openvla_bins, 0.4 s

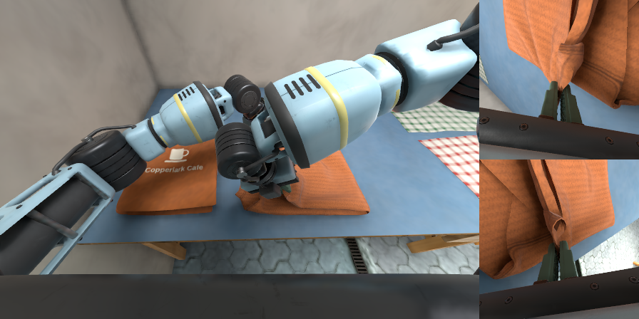R 114 73 407, 57 42 71, 82 -32 -47, 5. L 122 -87 535, 56 32 76, -82 33 47, 6. Base. Head 0 52. Camera 1254, 0 -62 -78

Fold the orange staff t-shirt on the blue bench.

114 130 131 128 136 122 0 116 130 131 128 136 122 14 128 128 128 128 128
